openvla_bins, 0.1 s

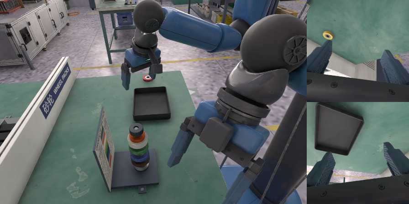R -46 -75 636, -16 58 80, -81 38 -44, 94. L 75 127 313, -34 88 32, 68 47 -57, 94. Camera 531, -4 -79 -62

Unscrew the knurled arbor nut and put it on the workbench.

128 132 123 126 118 120 244 127 128 133 135 114 130 255
